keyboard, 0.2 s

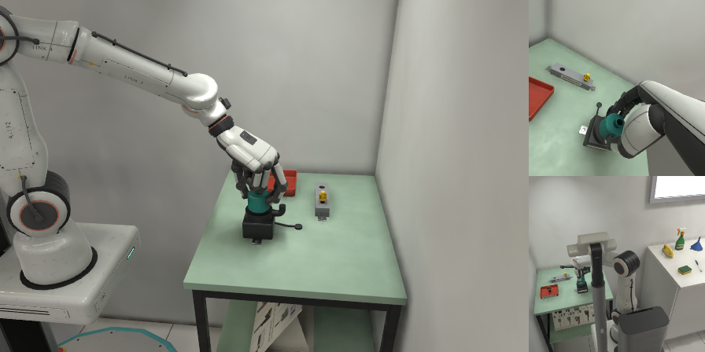R -21 530 897, 0 100 2, 95 0 -32, 46, tips 22 33 176, 34 100 178, 9 101 177, -14 61 80, -31 59 72. Camera 1465, 0 47 88, 100 1 0

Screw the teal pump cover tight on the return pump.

> e19 x15
